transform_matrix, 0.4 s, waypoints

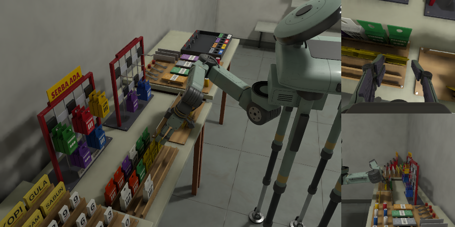R 639 159 856, 50 2 -87, 5 -100 0, 60. Base. Camera 368 1159 1729, 18 -79 -59, -97 -23 0
matrix: 0.865 0.047 0.499 0.639 0.041 -0.999 0.022 0.159 0.500 0.001 -0.866 0.856; gripper: 0.060
base: 0.000 0.000 0.000

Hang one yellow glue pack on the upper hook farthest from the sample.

matrix: 0.859 -0.128 0.496 0.642 -0.111 -0.992 -0.065 0.160 0.500 0.001 -0.866 0.840
